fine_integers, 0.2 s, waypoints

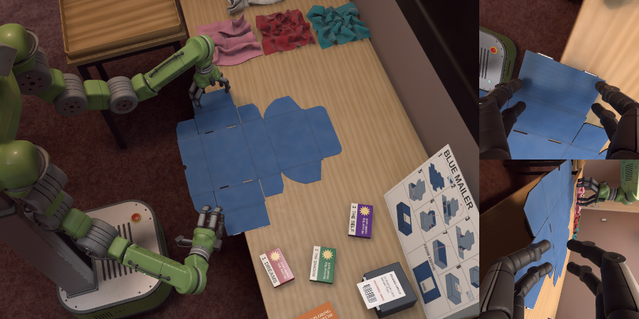R 494 -223 822, 46 85 -27, 4 28 96, 21, tips 18 -19 146, 18 19 145, -18 19 145, -18 -18 145. L 582 251 800, 0 0 -100, 94 34 0, 100, tips 18 58 147, 18 -58 147, -18 -58 147, -18 58 147. Base. Camera 529 -974 2398, 5 50 -86, 97 -25 -9
49377,-22270,82205,4435,22112,16407,2149,1847,-1895,14574,1842,1853,14499,-1842,1852,14499,-1842,-1817,14526,58240,25085,79975,18009,25700,-56,9993,1809,5798,14667,1842,-5794,14661,-1842,-5800,14660,-1842,5795,14661,0,0,0

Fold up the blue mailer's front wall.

45249,-19338,76812,4686,21289,18439,2570,1847,-2126,14653,1842,2128,14597,-1842,2126,14597,-1842,-2141,14631,58125,25115,77335,18036,25737,-40,10141,1819,5895,14735,1842,-5828,14656,-1842,-5829,14656,-1842,5823,14657,8,21,-4
